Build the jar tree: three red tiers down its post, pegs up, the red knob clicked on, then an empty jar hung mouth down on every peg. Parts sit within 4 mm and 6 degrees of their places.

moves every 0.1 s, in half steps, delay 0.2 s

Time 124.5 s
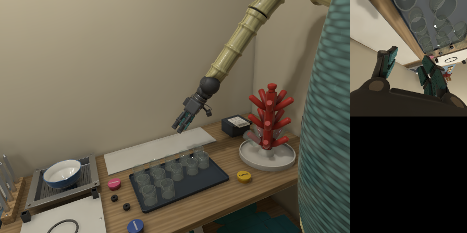C525 R492621484438578500468475409062e601481484

R461512399518506520500
R468514399518506520500e454568507
R472518400518506520500e449576504
R477520396518506520500e439584498
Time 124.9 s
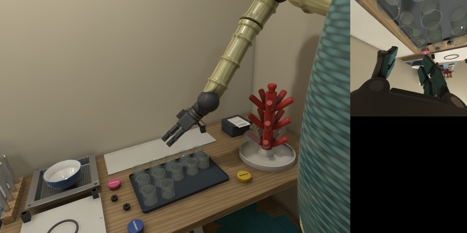C525 R482624463429569514466483407062e591490485

R484524397520506521500
R489526401521506523500
R495534414522506525500
R498534434521506523500
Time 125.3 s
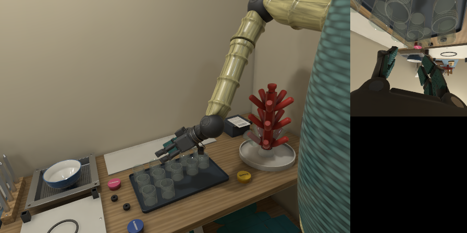C525 R476628441421555527463492407062e578507484

R500528463516506519500
R501520483510504512500
hold
hold
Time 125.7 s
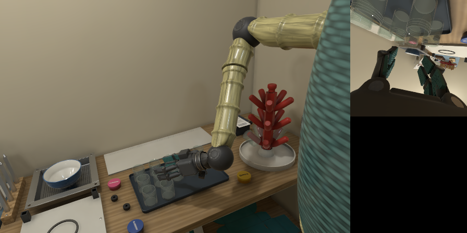C525 R476634427415537537459499409062e565527480

hold
R500514500
R500530500
R500550500e493544491
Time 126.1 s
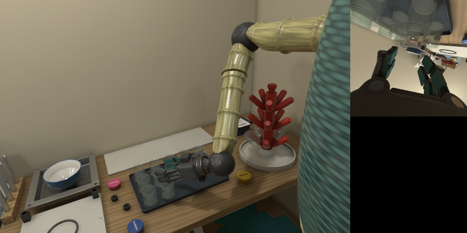C525 R476635426414534539459500409062e564530479

R498566501e493556490
R500566500e495556489
R501554498
R501536498
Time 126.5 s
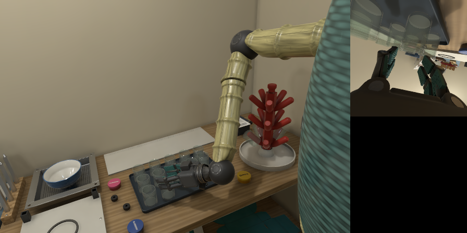C525 R476646426414534539459500409062e562539478

R500522500
R500510500
hold
hold
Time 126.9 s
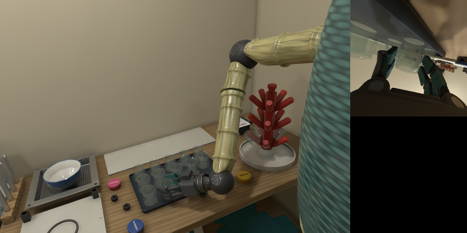C525 R476655426414534539459500409062e561546476

R499500498500500500479
hold
hold
R500498500
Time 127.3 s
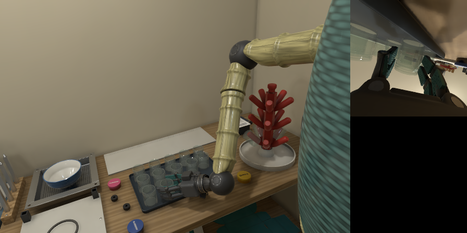C525 R476655426414534538459500409058e561546476

hold
hold
hold
R500486500
R500470500
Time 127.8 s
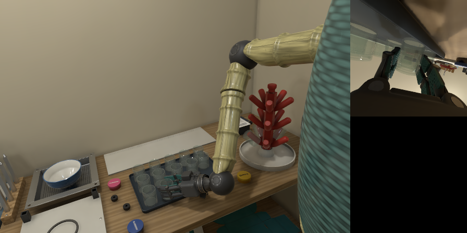C525 R476655426414534538459500409050e561546476

R500452500493504498500
R501440504484508496500
R499440511478512494500e534444524
R499450519471514492500e544450525
